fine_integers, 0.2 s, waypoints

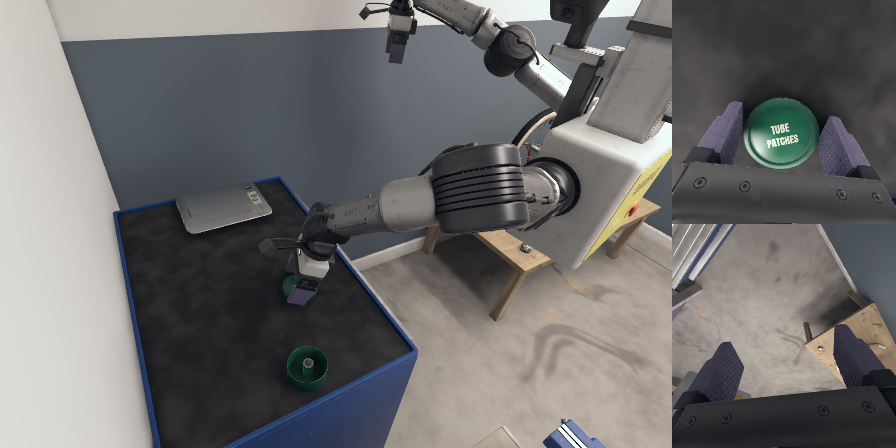R 605 61 342, 0 1 -100, 76 -65 0, 94. L 275 632 19, 19 32 -93, 86 -51 0, 78. Base. Camera -178 952 631, 57 -53 -62, -63 -77 7
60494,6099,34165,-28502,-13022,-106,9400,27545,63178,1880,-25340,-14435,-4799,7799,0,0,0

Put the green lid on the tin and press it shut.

60494,6099,34168,-28503,-13021,-106,9400,27540,63176,1890,-25333,-14437,-4794,6728,7,25,0
